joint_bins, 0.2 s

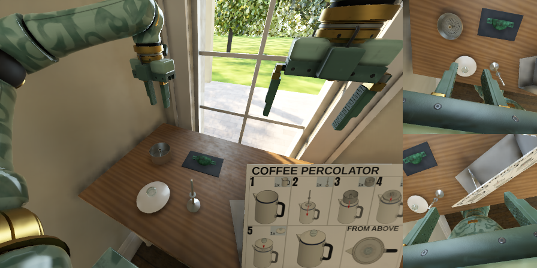R joints 137 17 -98 85 -94 120 -152, 435 -47 385, 0 0 -100, 0 -100 0, 110. L joints 136 54 -108 97 159 -127 87, 462 316 331, 0 0 -100, 0 -100 0, 40. Torso joints 320. Base. Camera 153 36 518, 72 32 -62, 40 -91 0

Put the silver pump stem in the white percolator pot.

128 129 128 128 128 128 128 255 128 128 128 128 128 128 128 93 128 135 144 130
